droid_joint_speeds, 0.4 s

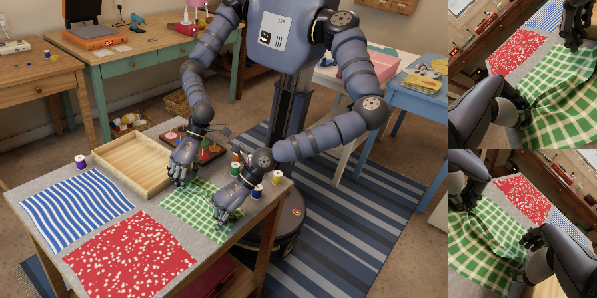R joints 44 3 -65 72 13 -63 52, 586 77 821, 2 5 -100, 97 22 3, 50, tips 15 14 124, 21 79 126, 4 79 125, -13 80 122, -28 81 109. L joints 59 48 -91 83 37 -30 55, 604 243 797, 5 -8 -100, -98 19 -6, 0, tips 15 -35 125, 21 -49 125, 3 -47 125, -12 -47 122, -27 -87 110. Torso joints 744. Base. Camera 1101 669 1525, -61 -53 -59, -69 72 7

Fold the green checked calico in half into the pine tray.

[-0.05, 0.00, -0.03, -0.03, -0.05, 0.07, 0.00, 0.48, 0.000, 0.000, 0.000, 0.000, 0.000, 0.000, 0.000, 0.000, 0.000, 0.000, 0.000, 0.000, 0.000, 0.000, 0.000, -0.02, 0.00, 0.02, 0.02, -0.08, -0.02, 0.02, 1.00, 0.000, 0.000, 0.000, 0.000, 0.000, 0.000, 0.000, 0.000, 0.000, 0.000, 0.000, 0.000, 0.000, 0.000, 0.000, 0.000, 0.000, 0.000, 0.000]
